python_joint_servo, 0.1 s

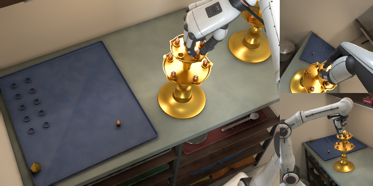R joints 32 -7 85 -1 122 -136, 460 -78 317, 15 -1 -99, 40 92 5, 3, tips 21 48 177, 23 79 178, 9 64 89, -14 61 79, -31 60 72. Torso joints 283. Base. Camera -40 506 1182, 46 -34 -82, -60 -80 -1
arm.servo_j([0.563, -0.129, 1.492, -0.012, 2.121, -2.365])
arm.gripper.move(0.003)
arm.move_thumb(0.021, 0.048, 0.177)
arm.move_index(0.023, 0.079, 0.178)
arm.move_middle(0.009, 0.064, 0.089)
arm.move_ring(-0.014, 0.061, 0.079)
arm.move_little(-0.031, 0.060, 0.072)
torso.move(0.283)
base.move(0.000, 0.000, 0.000)

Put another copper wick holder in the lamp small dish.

arm.servo_j([0.563, -0.128, 1.493, -0.010, 2.117, -2.364])
arm.gripper.move(0.000)
arm.move_thumb(0.024, 0.060, 0.173)
arm.move_index(0.025, 0.066, 0.174)
arm.move_little(-0.030, 0.060, 0.072)
